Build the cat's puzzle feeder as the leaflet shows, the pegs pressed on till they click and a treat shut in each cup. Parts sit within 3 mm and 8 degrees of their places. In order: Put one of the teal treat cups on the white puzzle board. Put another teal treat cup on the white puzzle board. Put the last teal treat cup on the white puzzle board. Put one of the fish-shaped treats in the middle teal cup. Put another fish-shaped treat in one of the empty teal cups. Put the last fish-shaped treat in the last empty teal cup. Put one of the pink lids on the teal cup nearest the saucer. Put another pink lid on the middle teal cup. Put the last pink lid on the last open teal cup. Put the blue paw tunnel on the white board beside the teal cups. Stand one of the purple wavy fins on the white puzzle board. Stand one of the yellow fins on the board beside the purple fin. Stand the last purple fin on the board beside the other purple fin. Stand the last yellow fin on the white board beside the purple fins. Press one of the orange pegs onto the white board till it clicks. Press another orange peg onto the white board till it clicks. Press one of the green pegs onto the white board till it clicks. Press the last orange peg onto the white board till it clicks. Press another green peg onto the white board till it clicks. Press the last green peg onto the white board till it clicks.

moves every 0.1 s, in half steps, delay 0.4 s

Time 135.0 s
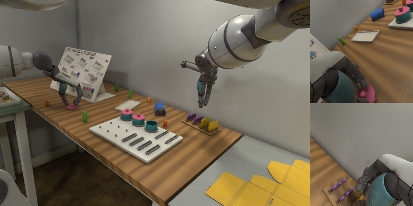C520 R561583486500600500542500591018t521539653i534577655m509578654e570478360 L396607517500600500418500443023t521464653i534420654m509420654e280547440

L500500500t501498500i500499500
Lt501495499i499500500m500501499
Lt501493499i499501500m500502499
Lt501495499
Li500501500m500501500
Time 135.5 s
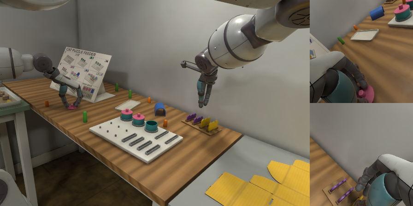C520 R561583486500600500542500591018t521539653i534577655m509578654e570478360 L397610517500600501418501443023t521464653i534421654m509420654e281548439

hold
Lt500499500i500501500m500501500
L502498502t500498500
L505498505498500500500t500497500i500502500m500502500
Lt500497499m500502500
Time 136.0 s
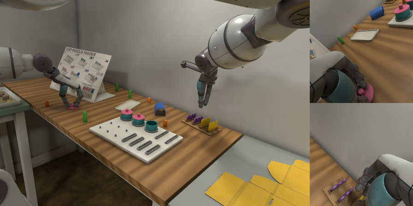C520 R561583486500600500542500591018t521539653i534577655m509578654e570478360 L397609517500600501418500443015t522458652i533422654m509422653e281548439

Lt500497499i500502500m500502500
Lt499502501i501500500m500500501
Lt499502502i501503501m500502501
Lt499501502m500503501
Lt500498501i500504501m500504501
Lt500495500i500506500m500505500
